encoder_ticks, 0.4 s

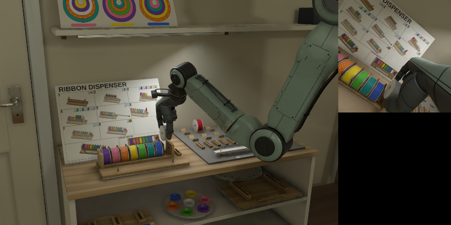R joints -14 15 109 -19 -92 26, 634 85 113, 0 0 -100, 95 -32 0, 34, tips 19 20 148, 20 91 150, 8 54 76, -13 52 67. Torso joints 672. Base. Camera -320 851 542, 74 -61 -28, -64 -77 0
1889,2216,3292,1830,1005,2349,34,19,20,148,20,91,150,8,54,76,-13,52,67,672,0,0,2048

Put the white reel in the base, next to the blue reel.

1888,2203,3268,1830,1039,2362,19,20,33,147,21,79,148,8,54,76,-13,52,67,672,0,0,2048
